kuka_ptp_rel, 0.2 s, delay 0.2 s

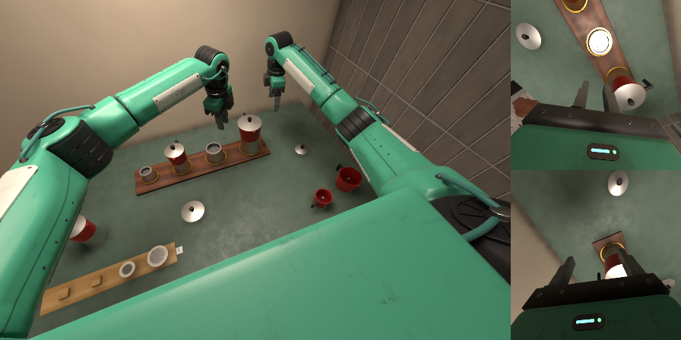R joints 61 30 -41 63 52 -105 120, 738 -345 222, 0 1 -100, -97 23 0, 85. L joints 81 -3 -82 59 -102 92 111, 658 -111 246, 0 -1 -100, 76 -65 1, 27. Torso joints 789. Base. Camera 117 -26 720, 53 -21 -82, -36 -93 0

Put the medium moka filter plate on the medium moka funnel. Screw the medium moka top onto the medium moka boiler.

R: PTP_REL {A1 -0.37, A2 0.47, A3 0.23, A4 1.44, A5 0.18, A6 -0.45, A7 0.62}
L: PTP_REL {A1 0.08, A2 0.50, A3 0.05, A4 1.41, A5 -0.04, A6 0.17, A7 0.87}
SET_base({forward 0.6, left 0.1, turn_left -0.02})
